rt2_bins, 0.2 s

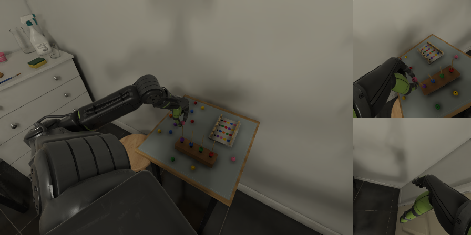R 465 -266 395, 0 0 -100, 100 0 0, 96, tips 15 -12 123, 21 106 124, 4 106 125, -13 107 122, -28 104 102. L 364 396 161, 4 -15 -99, -96 -27 0, 6, tips 16 -31 125, 16 -60 125, 7 -44 67, -10 -41 60, -22 -40 54. Base. Head 51 46. Camera 72 64 635, 44 55 -72, 78 -62 0

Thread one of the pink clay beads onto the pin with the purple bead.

0 128 128 128 128 128 128 0 128 128 128 128 128 128 128 128 128 128 128 128 128 128 128 127 128 125 128 128 128 255 128 128 128 128 128 128 128 128 128 128 128 128 128 128 128 128 128 128 128 128
